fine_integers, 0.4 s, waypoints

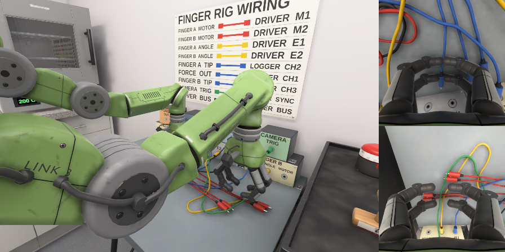R 477 -243 59, 0 0 -100, 1 100 0, 21, tips 19 -18 131, 18 18 131, -18 18 131, -18 -18 131. L 608 101 -3, 0 0 -100, 30 96 0, 0, tips 19 8 130, 18 -5 130, -18 -11 129, -18 11 129. Base. Camera 86 -402 370, 73 61 -32, 65 -76 1
47740,-24264,5914,107,31403,46,2067,1874,-1848,13081,1842,1819,13079,-1842,1821,13072,-1842,-1825,13064,60798,10070,-289,-4686,-31030,46,0,1909,772,13033,1842,-457,13017,-1842,-1126,12899,-1842,1058,12897,0,0,0

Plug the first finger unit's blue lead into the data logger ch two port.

47750,-24254,5905,108,31403,51,2059,1873,-1870,13104,1842,1870,13082,-1842,1796,13060,-1842,-1832,13079,60141,9255,3830,-4005,-31168,38,0,1882,-962,11674,1842,2063,10887,-1842,1301,11150,-1842,-1342,11149,3,1,0
